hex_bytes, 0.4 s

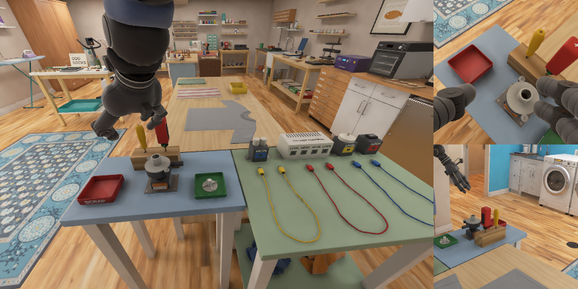R -218 207 393, -44 77 47, 68 -6 73, 68, tips 0 -46 177, 15 44 178, -15 44 178. Base. Camera 500, 0 56 83, 100 0 0

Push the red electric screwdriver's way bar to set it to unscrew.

907B289149F971F55A8D2800800800800800800800800800800800800
